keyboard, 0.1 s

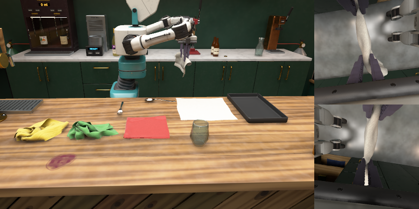R 210 375 1653, 0 100 0, 100 0 6, 8. L 205 374 1783, 0 100 -1, -100 0 -4, 19. Base. Camera 1463, 0 40 91, 100 -1 0

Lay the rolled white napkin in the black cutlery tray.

R> x2 L> x4 B 20 0 0.0
